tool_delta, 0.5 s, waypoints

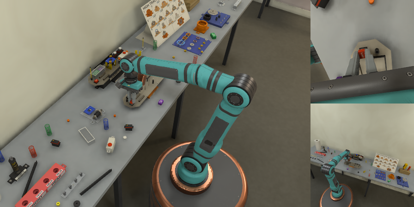R -52 1214 1160, 5 98 -19, -86 14 49, 14. Camera 2125, 4 73 68, 100 -6 0

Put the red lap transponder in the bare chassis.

R497502506500500500495
